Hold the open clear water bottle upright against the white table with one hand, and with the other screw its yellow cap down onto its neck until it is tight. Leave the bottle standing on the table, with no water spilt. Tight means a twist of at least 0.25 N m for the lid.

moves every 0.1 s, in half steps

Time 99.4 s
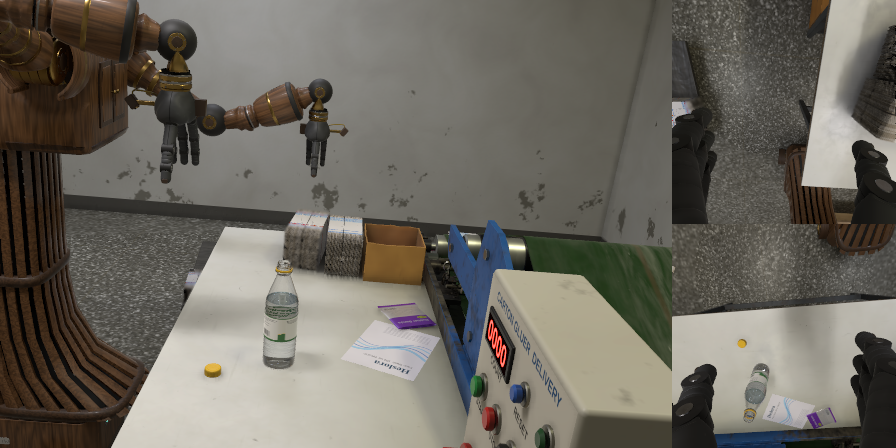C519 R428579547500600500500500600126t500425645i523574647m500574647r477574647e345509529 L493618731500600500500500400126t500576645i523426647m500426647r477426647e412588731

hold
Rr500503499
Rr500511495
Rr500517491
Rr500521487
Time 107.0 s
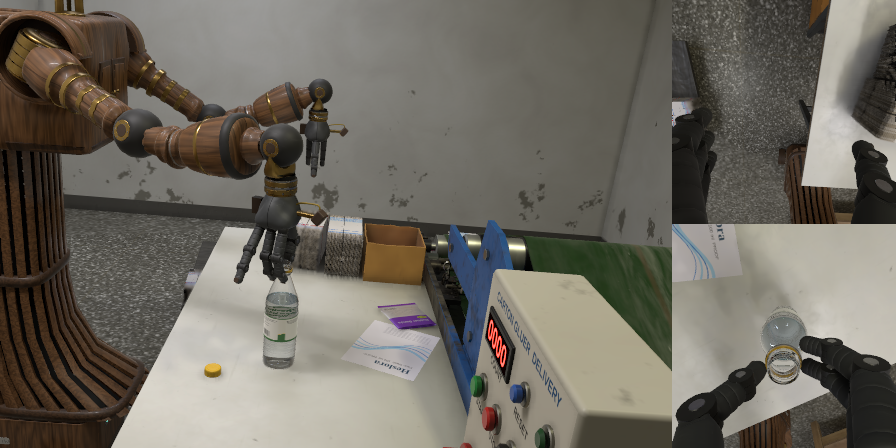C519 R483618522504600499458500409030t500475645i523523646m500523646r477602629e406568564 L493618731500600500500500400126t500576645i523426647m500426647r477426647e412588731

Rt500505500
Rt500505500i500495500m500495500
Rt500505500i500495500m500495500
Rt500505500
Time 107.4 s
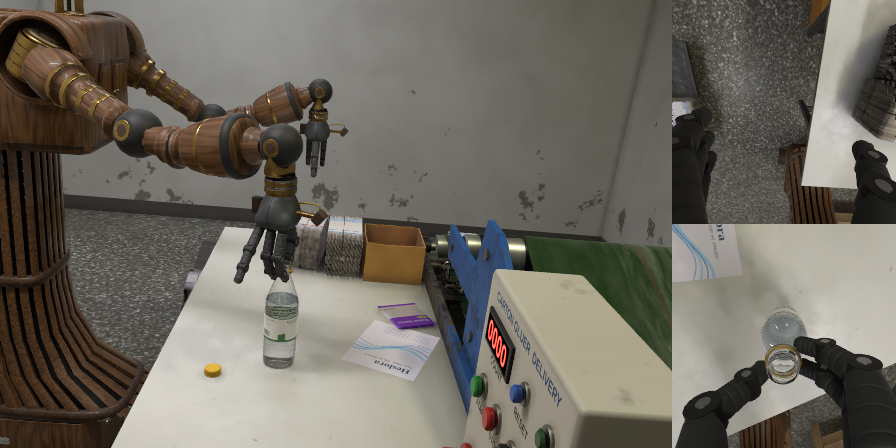C519 R483618522504600499458500409020t500480645i523517646m500518647r477602629e406568564 L493618731500600500500500400126t500576645i523426647m500426647r477426647e412588731

Rt500505500i500495500m500499500
Rt500503499i500498499m500498499
Rt500509496i500493497m500492497r500497503
Rt500514493i500489495m500487495r500494505
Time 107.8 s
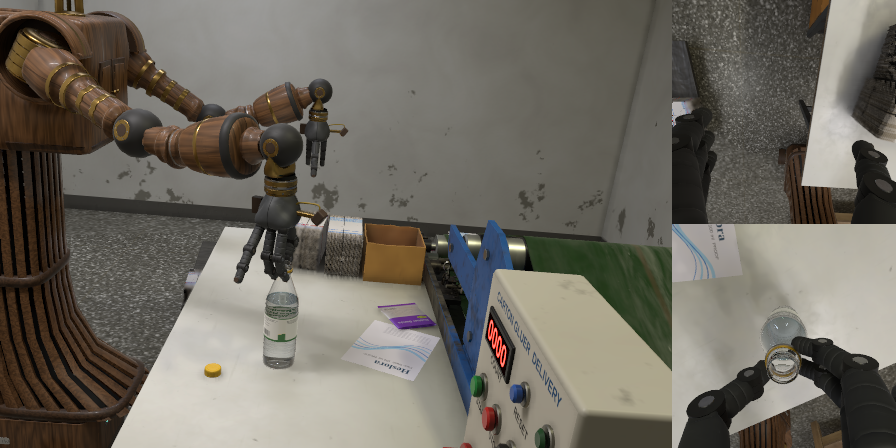C519 R483618522504600499458500409017t500482645i523516646m500517647r477602629e406568564 L493618731500600500500500400126t500576645i523426647m500426647r477426647e412588731

Rt500511496i500491497m500490497r500494505
Rt500511496m500490497r500494505
Rr500494505
Rr500493505
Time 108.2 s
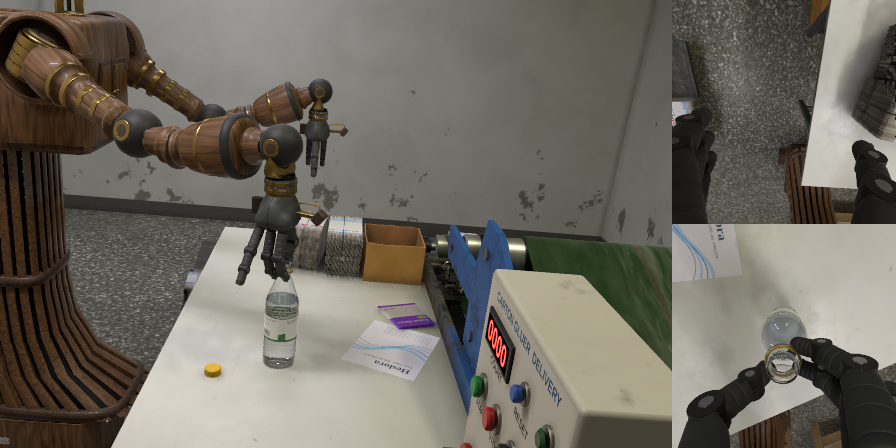C519 R483618522504600499458500409015t500483644i523515646m500516646r477595635e406568564 L493618731500600500500500400126t500576645i523426647m500426647r477426647e412588731

Rm500491497r500493505
Rr500493504
Rr500493504
hold
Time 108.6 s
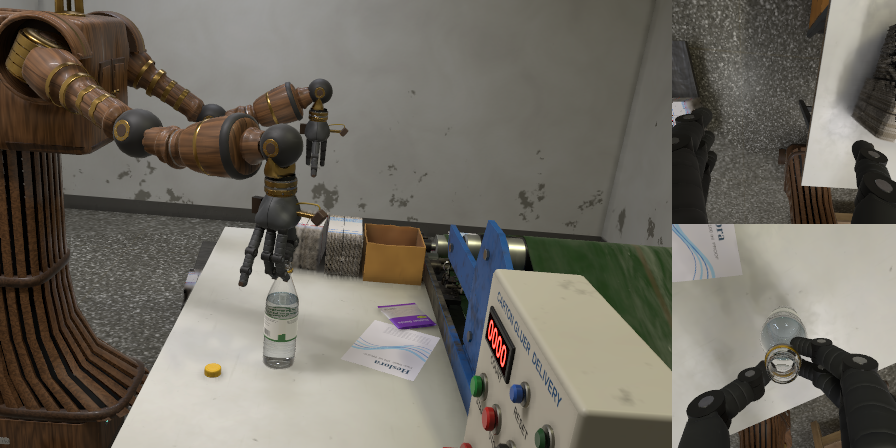C519 R483618522504600499458500409015t500483644i523515646m500516646r477587641e406568564 L493618731500600500500500400126t500576645i523426647m500426647r477426647e412588731

Rr500494503
hold
Rr500495502
Rr500496502
hold
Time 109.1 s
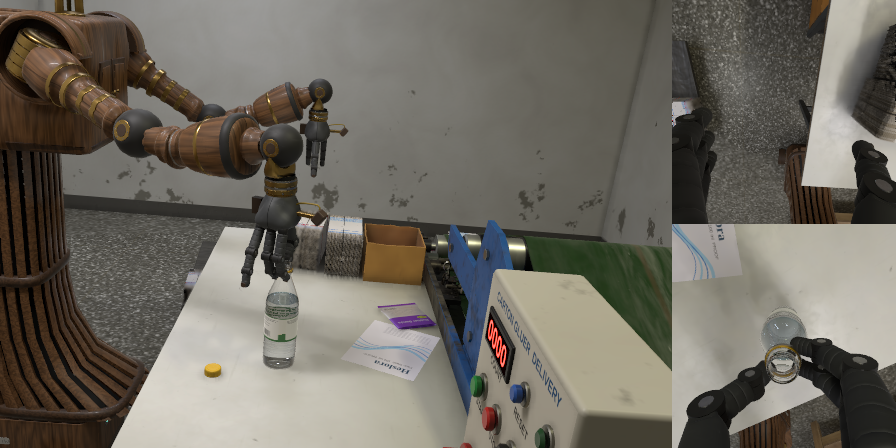C519 R483618522504600499458500409015t500483644i523515646m500516646r477580644e406568564 L493618731500600500500500400126t500576645i523426647m500426647r477426647e412588731

R499494502 L500496500
R499484502e502486501 L500486500e500486500
R500470500i500491497m500490497r500499500e502468501 L500472500e500472500
R498454499t500513495i500489496m500489496e502458501 L497460501e500462500
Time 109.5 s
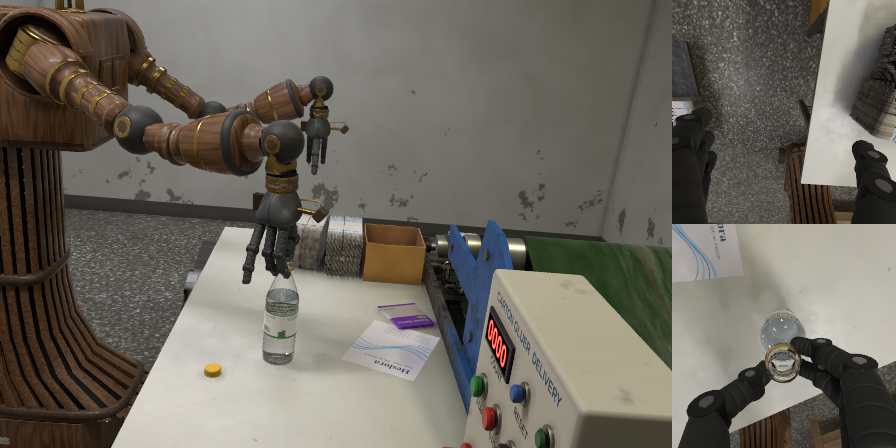C519 R483615522503600499458500409015t500483644i523515646m500516646r477578645e406565564 L493615731500600500500500400126t500576645i523426647m500426647r477426647e412585731

R497444501t500515494i500488495m500488495e500456500 L495450502e500458500
R497438501i500488495m500487495e501454498 L497444501e502454501
R497446501t500515493e500456500 L499450502e502456501
R498452499e500456500 L500456500e500456500
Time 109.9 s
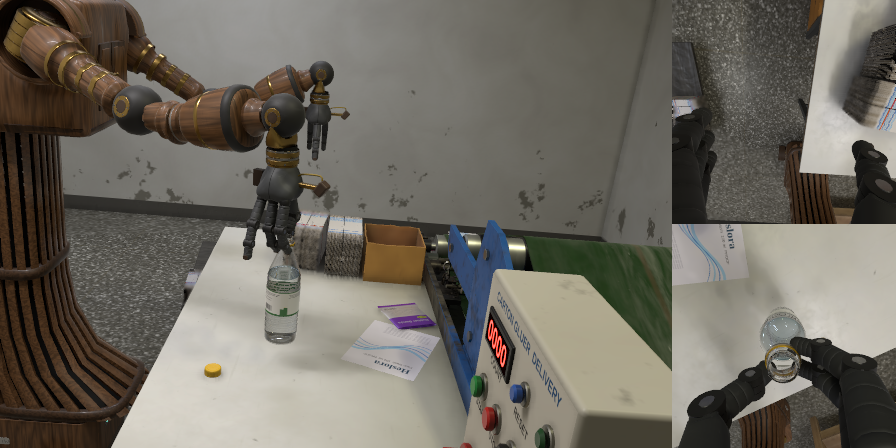C519 R483603522504600499458500409014t500483644i523514646m500515646r477577645e406555564 L493604731500600500500500400126t500576645i523426647m500426647r477426647e412575731

R500456500e502456501 L500458500e500458500
R499456502e502458501 L499458502e500460500
R497458501e500460500 L497460501e500460500
R497452501e500456500 L497456501e500458500
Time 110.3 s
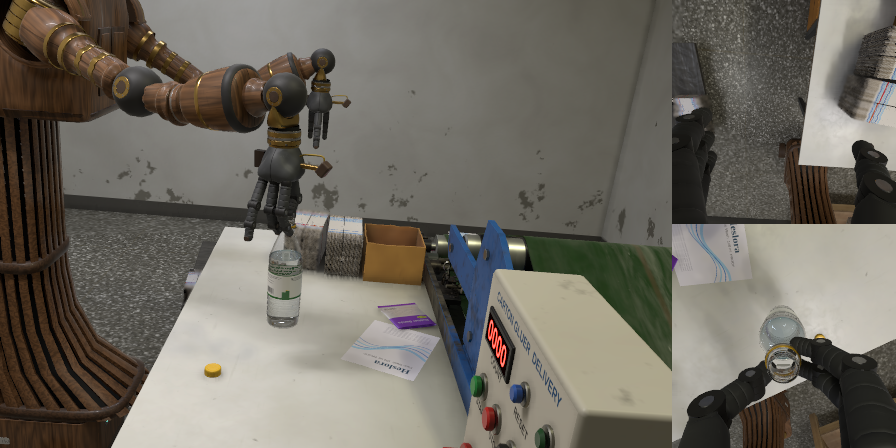C519 R483595522503600499458500409014t500484644i523514646m500515646r477577645e406546564 L493595731500600500500500400126t500576645i523426647m500426647r477426647e412566731

R497452501e500456500 L497456501e500456500
R499450502e502454501 L499454502e500456500
R500456500e502456501 L499460502e500458500
R500466500e500462500 L499470502e498464499
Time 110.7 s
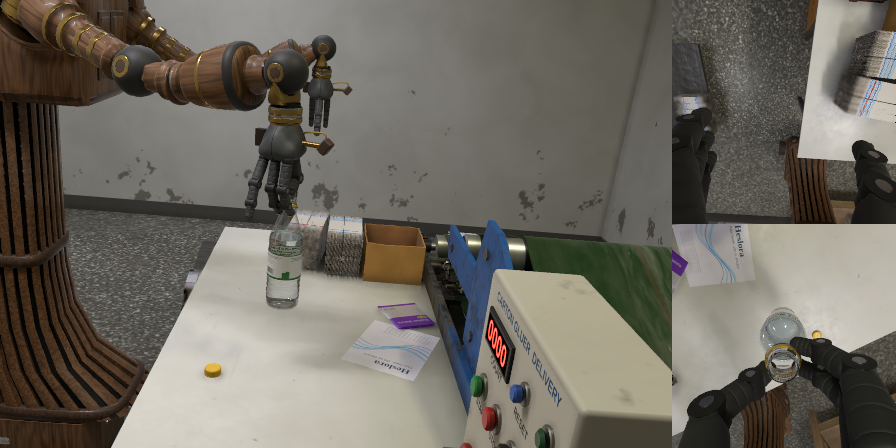C519 R483585522504600499458500409014t500484644i523514646m500515646r477577645e406536564 L493585731500600500500500400126t500576645i523426647m500426647r477426647e412556731

R497482501e499478502 L497486501e498480499
hold
L498498499
hold
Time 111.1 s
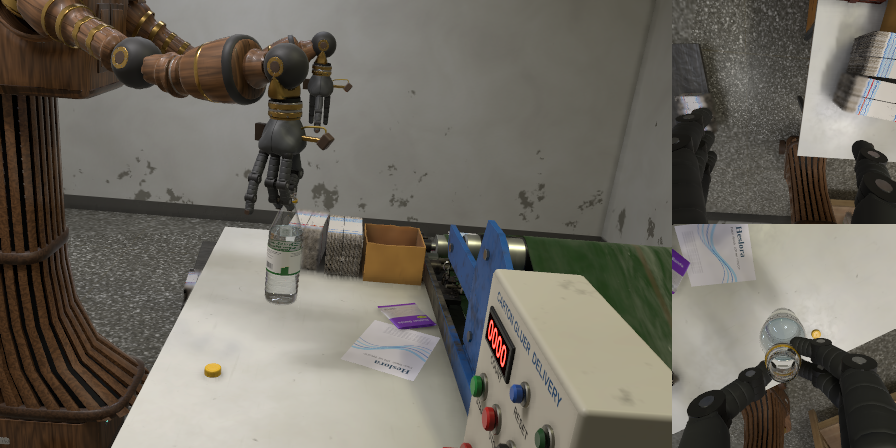C519 R483584522504600499458500409014t500484644i523514646m500515646r477577645e406534564 L493584731500600500500500400126t500576645i523426647m500426647r477426647e412554731

hold
R498494504
R496502516
R493512532
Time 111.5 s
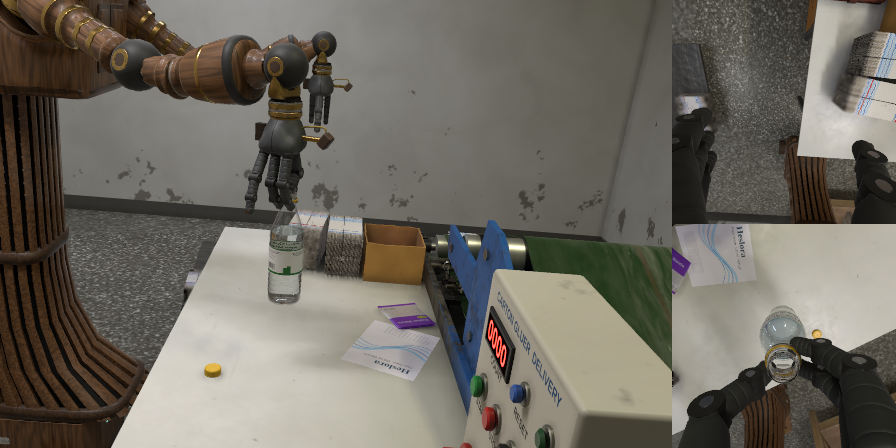C519 R483584523504600499458500409014t500484644i523514646m500515646r477577645e405536564 L493584731500600500500500400126t500576645i523426647m500426647r477426647e412554731

R492522551
R490528565
R487536577
R488538582501500503500
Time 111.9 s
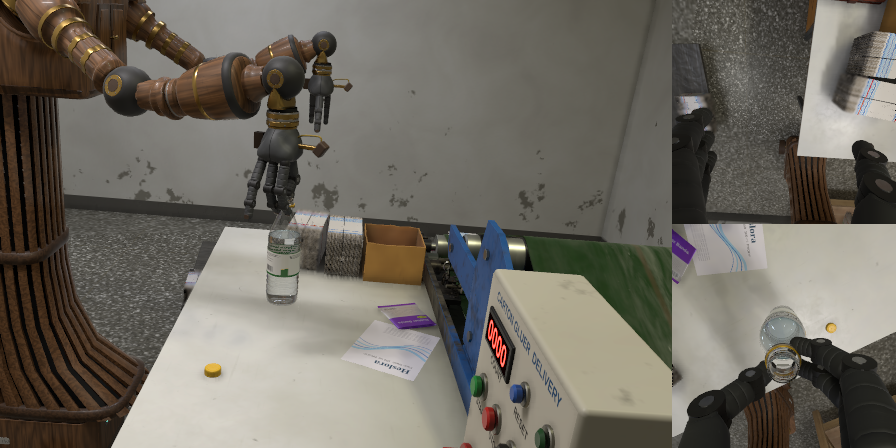C519 R481591537504600498458500409014t500484644i523514646m500515646r477577645e400550567 L493584731500600500500500400126t500576645i523426647m500426647r477426647e412554731

R486536585
R486534585
R485534587
R488532586
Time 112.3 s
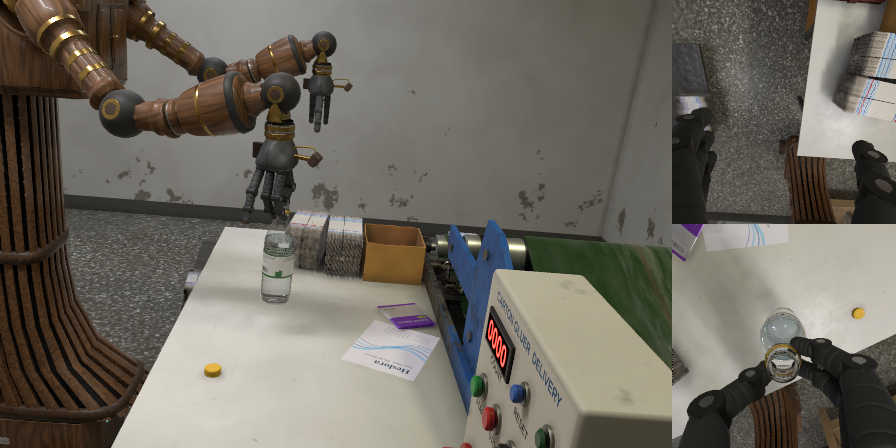C519 R478600556503600499458500409014t500484644i523514646m500515646r477577645e395562575 L493584731500600500500500400126t500576645i523426647m500426647r477426647e412554731

R487528588
R486526590
R486522590
R486520590502500501500
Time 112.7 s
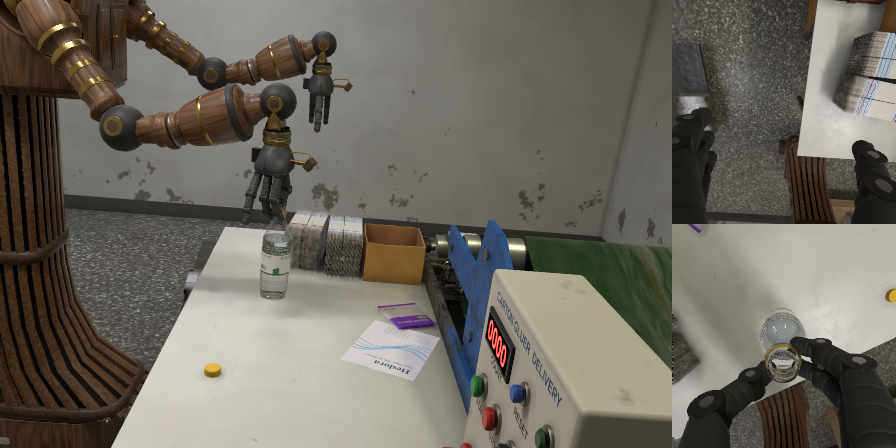C519 R475607575503600499458500409014t500484644i523514646m500515646r477577645e391571585 L493584731500600500500500400126t500576645i523426647m500426647r477426647e412554731

R486516590
R486514592
R485510593
R485506593499500502500
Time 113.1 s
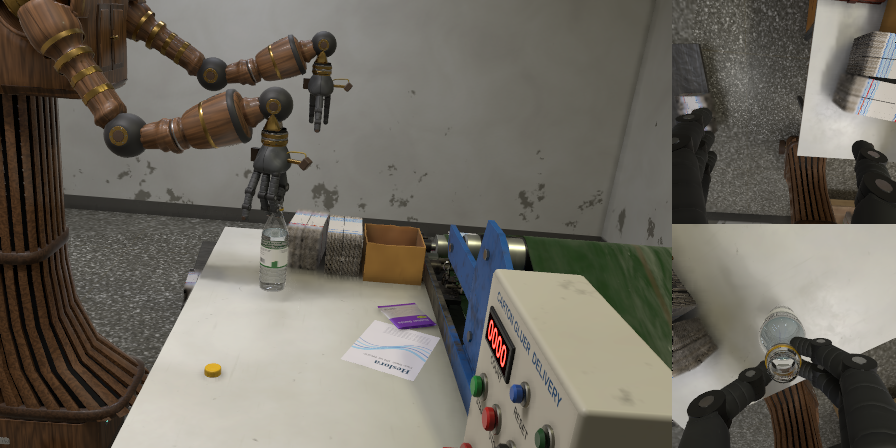C519 R472611595502600499458500409014t500484644i523514646m500515646r477577645e389577599 L493584731500600500500500400126t500576645i523426647m500426647r477426647e412554731

R485502593
R485500593502500501500
R485500593
R488500592t500514494i500487494
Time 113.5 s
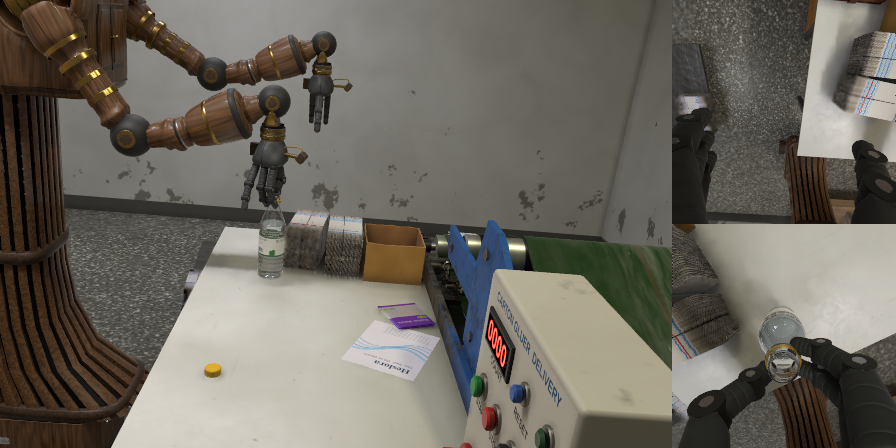C519 R469612616501600500458500409014t500484644i523514646m500515646r477577645e387580615 L493584731500600500500500400126t500576645i523426647m500426647r477426647e412554731

R488500586
R488502575
R490512554
R492522534
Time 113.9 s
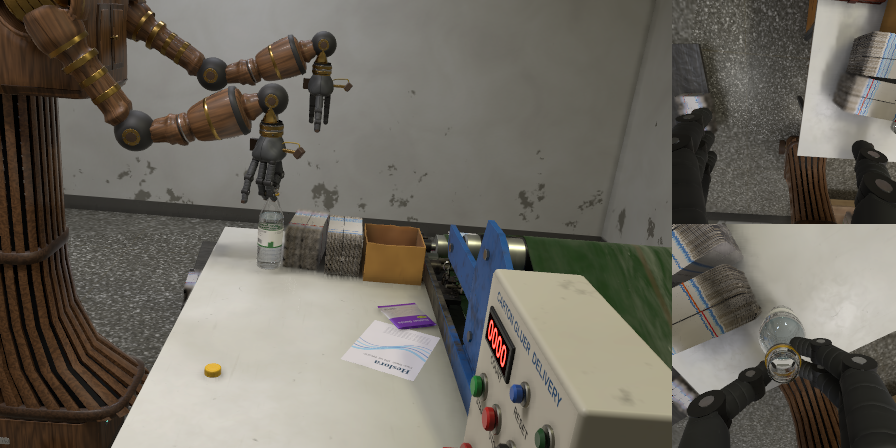C519 R467614632501600500458500409014t500484644i523514646m500515646r477577645e384580629 L493584732500600500500500400126t500576645i523426647m500426647r477426647e412554731

R496522516
R498514506
R499506502500500500500
hold
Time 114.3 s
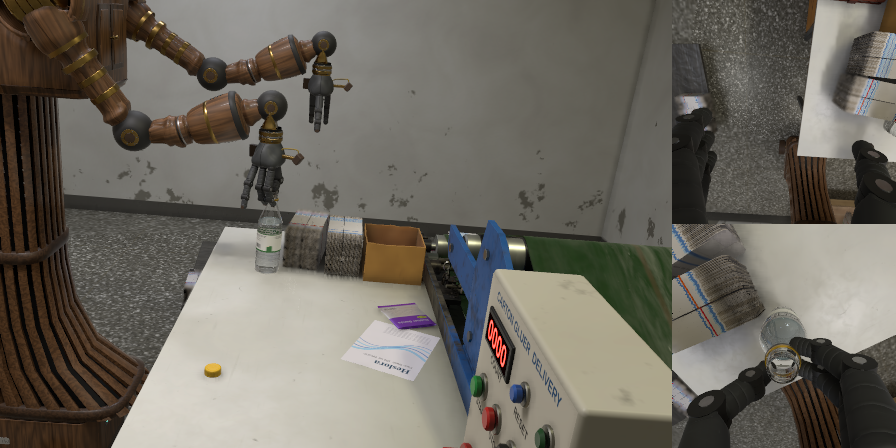C519 R466618634501600500458500409014t500484644i523514646m500515646r477577645e383581631 L493584731500600500500500400126t500576645i523426647m500426647r477426647e412554731

hold
hold
R498502499t500511496i500491497m500491497
Rt500504499i500497499m500497499
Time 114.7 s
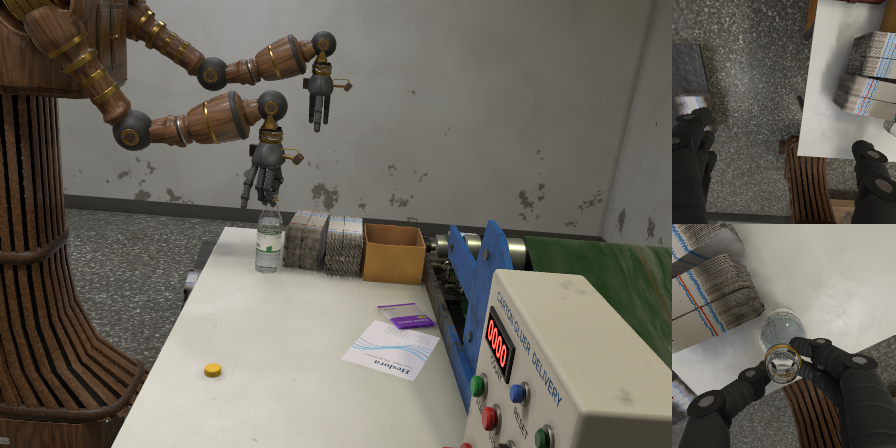C519 R466618634501600500458500409014t500484644i523514646m500515646r477577645e383581631 L493584731500600500500500400126t500576645i523426647m500426647r477426647e412554731

Rt500499500i500501500m500501500
R500502500t500498500i500502500m500502500
Rt500497500i500503500m500503500
Rt500496500i500504500m500504500
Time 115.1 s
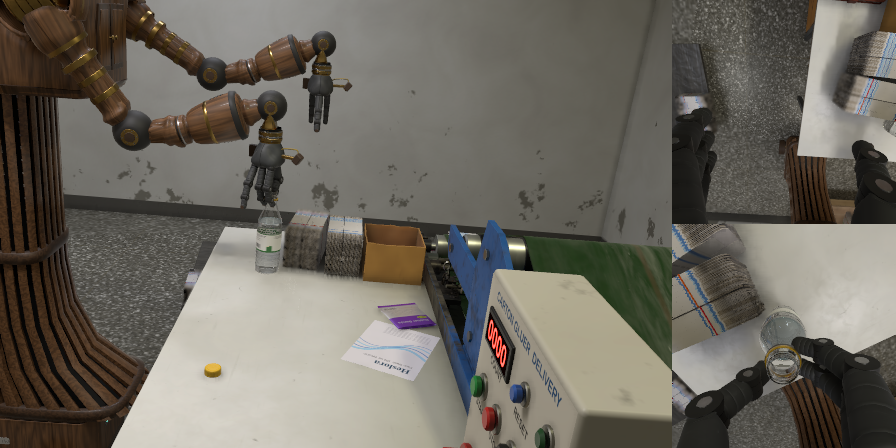C519 R466618634501600500458500409019t500481645i523517646m500517646r477577645e383581631 L493584731500600500500500400126t500576645i523426647m500426647r477426647e412554731

Rt500487500i500514500m500513500r500512494
Rt500485500i500514500m500514500r500514492
Rt500487499i500511500m500510500r500517490
Rt500494500i500505500r500515490
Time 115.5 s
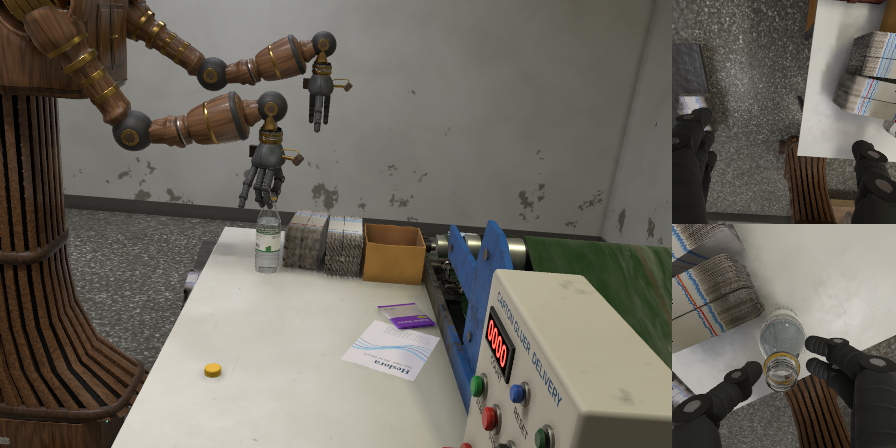C519 R466618634501600500458500409044t500468645i523530646m500530647r477590638e383581631 L493584731500600500500500400126t500576645i523426647m500426647r477426647e412554731

Rt500499500r500512492
Rr500507494
hold
Rr500502498
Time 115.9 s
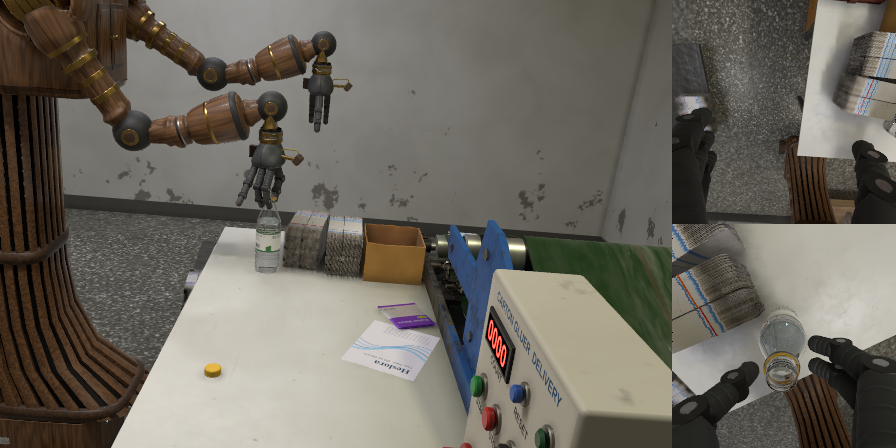C519 R466618634501600500458500409046t500467645i523531646m500531647r477599632e383581631 L493584731500600500500500400126t500576645i523426647m500426647r477426647e412554731

hold
hold
R500478500 L499502497497498501500t500491500i500509500m500509500r500509500
R499458497500498500500r500504497 L497504492t500488500i500512500m500512500r500512500
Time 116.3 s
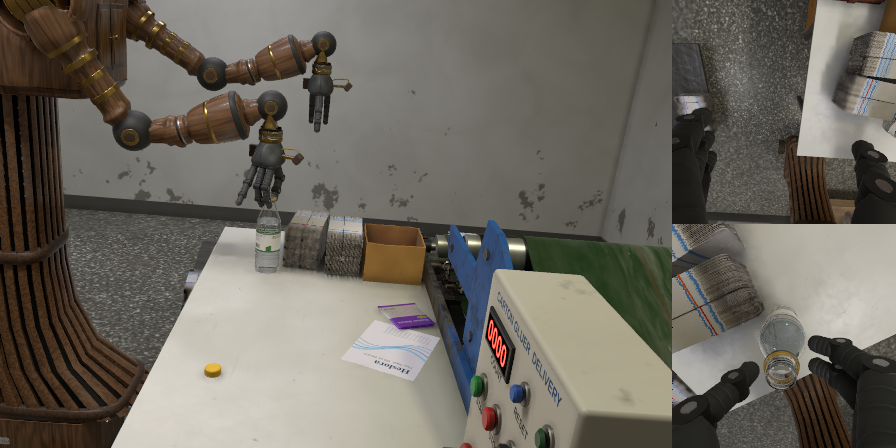C519 R466616634501600500458500409046t500467645i523531646m500531647r477600631e383580631 L493584731500600499501499400126t500574645i523428647m500428647r477428647e412554731

R502450484499492497500 L496504490495496502500t500489500i500511500m500511500r500511500
R509448463500484494500r500502498 L496506490494494504500t500491499i500511499m500511499r500511499
R517450427500470489500 L496508488494494504500t500493500i500511500m500511500r500511500
R521458398499456487500 L494508482492492503500t500494500i500509500m500509500r500509500
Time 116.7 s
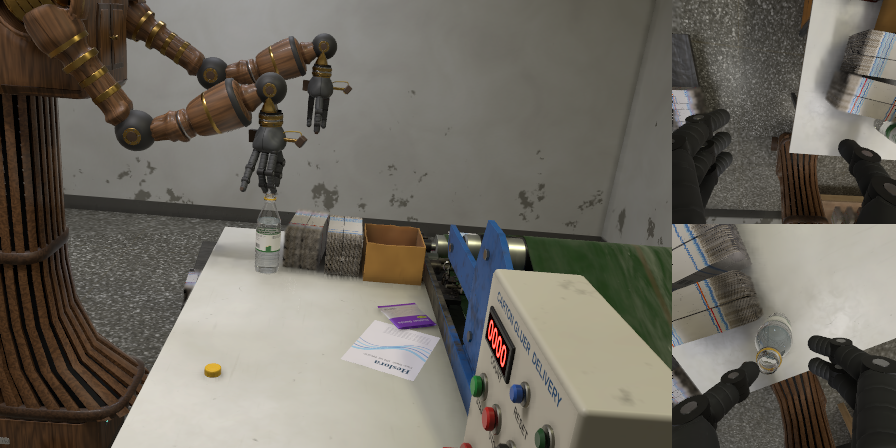C519 R469605626506600500470502405046t500467645i523531646m500531647r477603629e386580624 L492586729497600495504495400100t500561645i523444647m500444647r477444647e412554731

R515472381496448490500 L493510480491490505500t500494500
R507484373494442493500 L492512477490490504500t500493500
R498496374494442500500 L492514477489490506500t500497501i500504500m500504500r500504500
R491508375494444504500 L490516476488488508500t500500499i500501500m500501500r500501500
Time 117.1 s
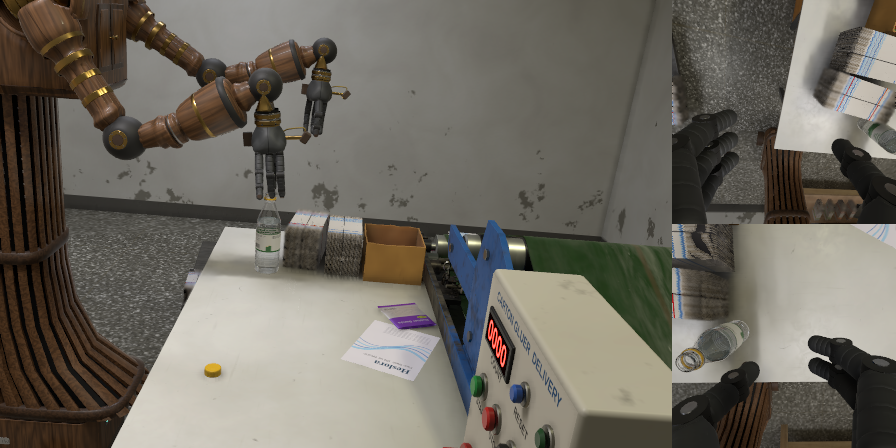C519 R471602599511599500512499401046t500467645i523531646m500531647r477603629e386579600 L491588724494599487512488401089t500555646i523449647m500449647r477449647e411554731

R486518377497446507500 L489516474486488507500t500498500
R482524376498448510500 L487518473486486507500t500490500i500505500m500505500r500505500
R480524377498450510500 L490518472486486507500t500497500i500499500m500499500r500499500
R475524377499454508500 L489516474486486507500
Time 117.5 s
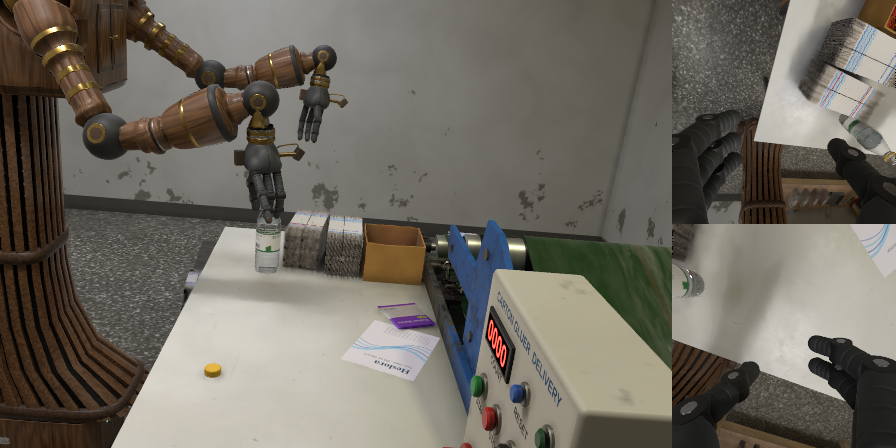C519 R467606571504600501550499414046t500467645i523531646m500531647r477603629e384574578 L488592717490597477523479405081t500551646i523452647m500452647r477452647e410556731

R475524379501458507500 L488516476488486508500t500502499
R473522378501458507500 L490516478488488508500
R473518378500460504500 L491514479489490506500
R473518378501460503500 L492512482491490507500
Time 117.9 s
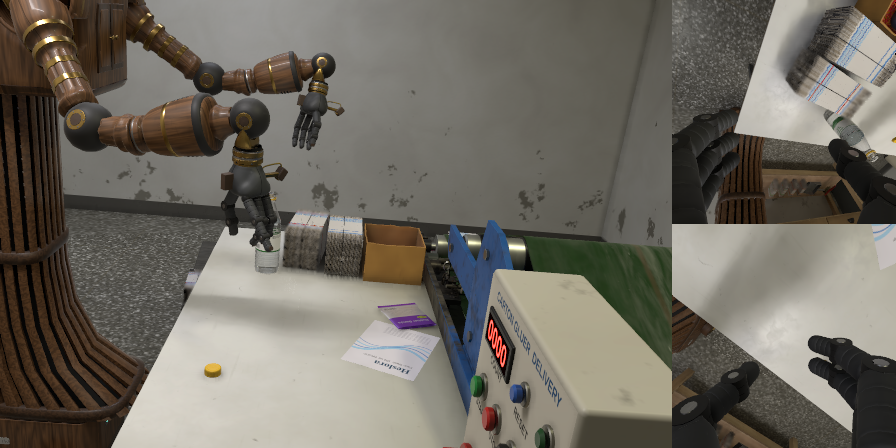C519 R462611544498600503575503434046t500467645i523531646m500531647r477603629e381566563 L486596712488594467533473410086t500552645i523449647m500449647r477449647e409558731

R473516376500458500500 L492510484493492506500
R475512377498458499500 L493508486494492504500
R479510385497458497500 L494508489494494504500
R481506399496460494500 L495506491494494504500
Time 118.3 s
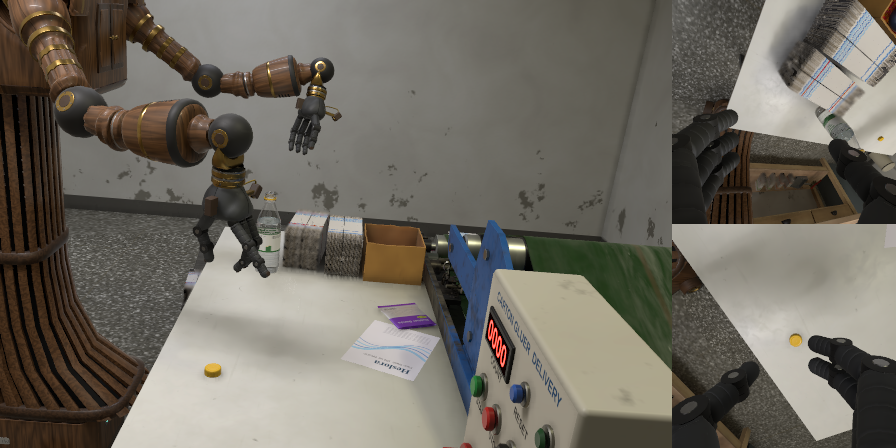C519 R457615517498600502592503461046t500467645i523531646m500531647r477603629e381557554 L485598709486591462540470413086t500553645i523449647m500449647r477449647e408559731

R487504423495468496500 L497506492495496502500
R493502449497478497500 L498504495497498501500
R497500475
R499500493498498499500 L498500499
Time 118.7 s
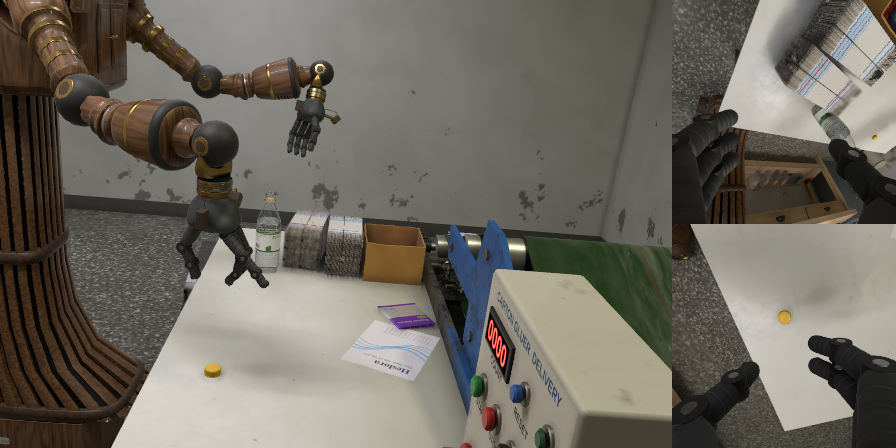C519 R455615505500600501597500477046t500467645i523531646m500531647r477603629e383552552 L484599707486590460542468415086t500553645i523449647m500449647r477449647e408560731

hold
hold
hold
hold
R499502502 L500502500
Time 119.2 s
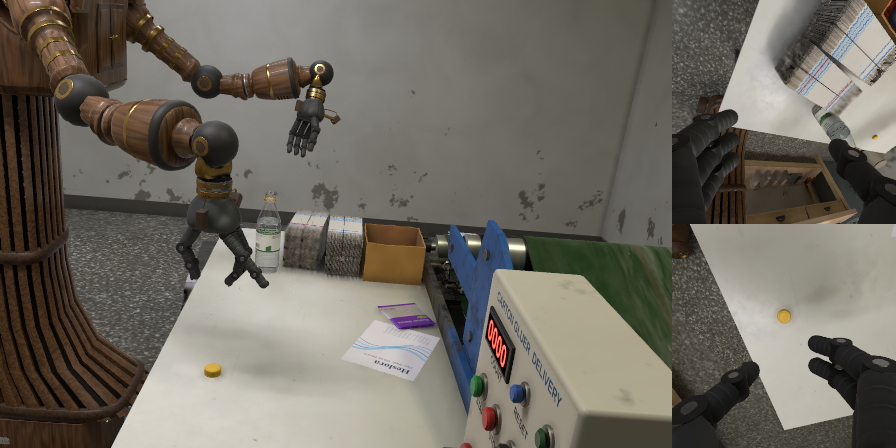C519 R455616505500600500597500477046t500467645i523531646m500531647r477603629e383552552 L484599707486590460542468415086t500553645i523449647m500449647r477449647e408560731

R499512502e500514500 L500510500e502512501
R500524500e500528500 L500524500e502528501
R500538500e502538501 L500538500e499540502
R501546498e504540502 L500546500e499542502
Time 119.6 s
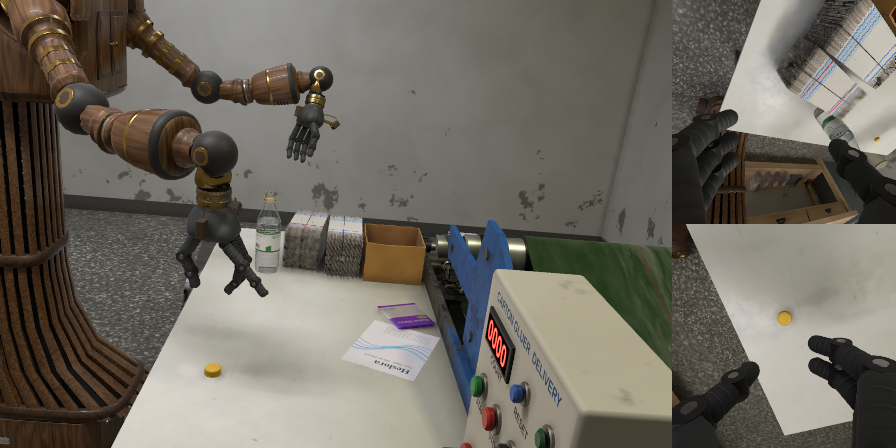C519 R455621505500600500597500477046t500467645i523531646m500531647r477603629e383557552 L484604707486590459542468415086t500553645i523449647m500449647r477449647e408565731

R500550500e503542503 L500550500e499542502
R500544500e502542501 L499544502e499542502
R497542501e500542500 L497542501e499542502
R498536499e500540500 L498538499e500540500
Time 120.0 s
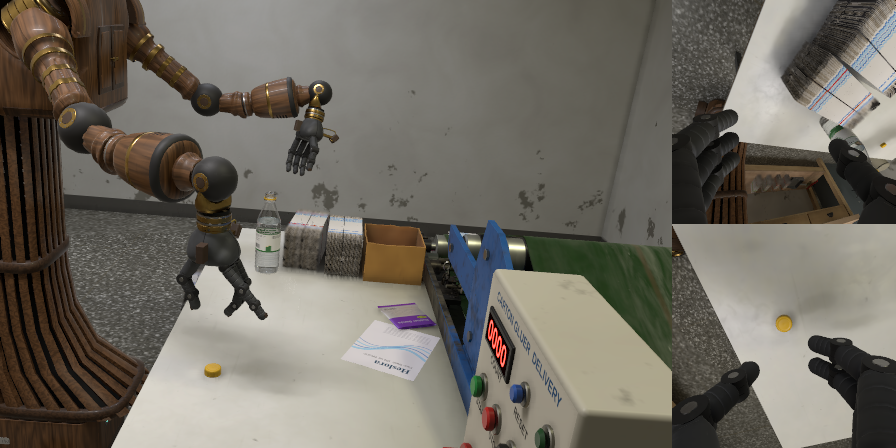C519 R455632505500600500597500477046t500467645i523531646m500531647r477603629e383566552 L484615707486590459542468415086t500553645i523449647m500449647r477449647e407574731

R500536500e500540500 L500536500e500540500
R500540500e500542500 L500538500e500540500
R500540500e500542500 L500540500e499540502
R500538500e500540500 L500540500e500540500
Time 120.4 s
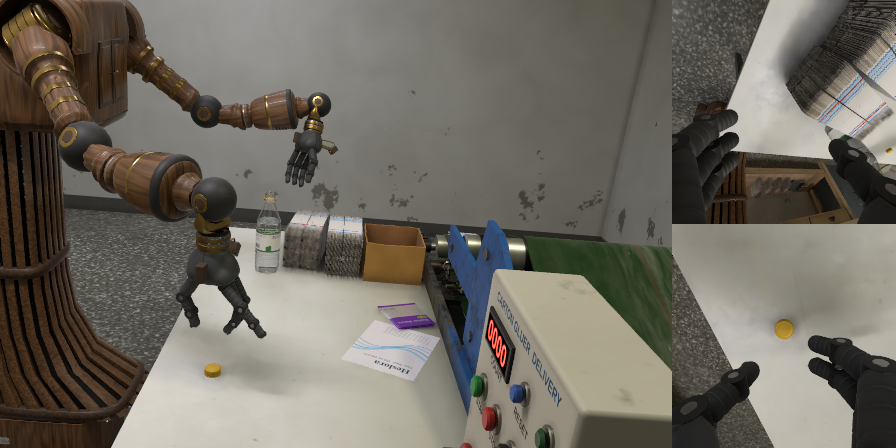C519 R455641505500600500597500477046t500467645i523531646m500531647r477603629e383575552 L484624707486590460542468415086t500553645i523449647m500449647r477449647e408583731

R500538500e500540500 L500538500e500540500
R497540501e500542500 L498540499e499542502
R497536501e498540499 L498536499e500540500
R500524500e497538497 L500524500e502536501
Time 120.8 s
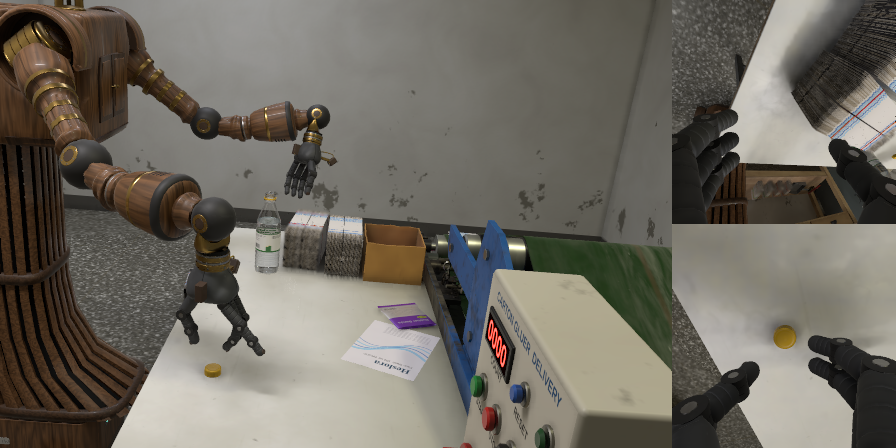C519 R455649505500600500597500477046t500467645i523531646m500531647r477603629e383584552 L484633707486590459542468415086t500553645i523449647m500449647r477449647e407592731

R500510500e499522497 L500510500e502522501
hold
hold
hold
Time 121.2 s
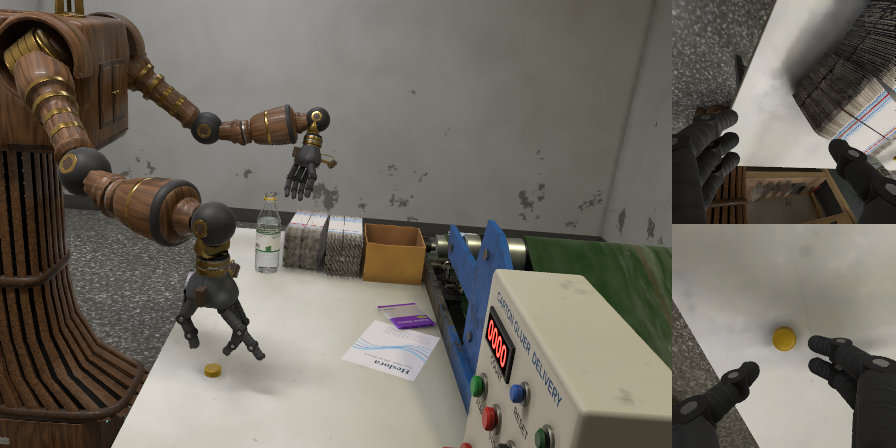C519 R455650505500600500597500477046t500467645i523531646m500531647r477603629e383587552 L484634707486590459542468415086t500553645i523449647m500449647r477449647e408595731

R500500500
R500502500
R500512500
R500526500500498500500
